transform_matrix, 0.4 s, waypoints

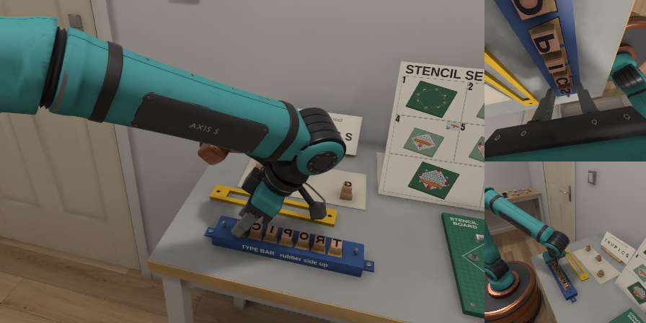R 540 108 47, -41 28 -87, -55 -84 -1, 41. Camera 369 -419 542, 26 80 -54, 96 -29 2
matrix: 0.730 -0.547 -0.411 0.540 -0.472 -0.837 0.277 0.108 -0.495 -0.008 -0.869 0.047; gripper: 0.041

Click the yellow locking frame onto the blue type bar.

matrix: 0.473 -0.842 -0.258 0.550 -0.734 -0.539 0.413 0.118 -0.487 -0.006 -0.873 0.080; gripper: 0.067
